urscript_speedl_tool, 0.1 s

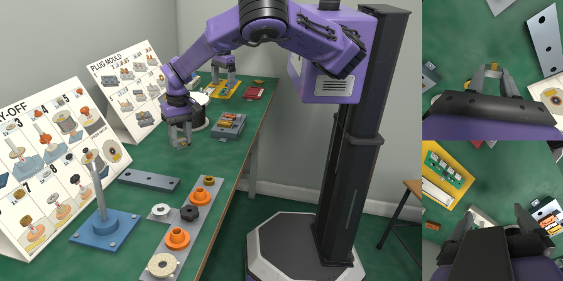R 47 449 1337, 0 100 0, 60 0 -80, 94. L -96 478 884, 0 100 0, -87 0 -48, 35. Base. Camera 553, 0 48 88, 100 1 0

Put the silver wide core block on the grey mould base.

speedl(in_tool([0.000, 0.000, 0.000, 0.00, 0.00, 0.00]), a=5) # right
rq_move(0) # right
speedl(in_tool([-0.054, -0.133, -0.021, 0.00, 0.00, 0.94]), a=5) # left
rq_move(254) # left
set_base([0.000, 0.000, 0.00])
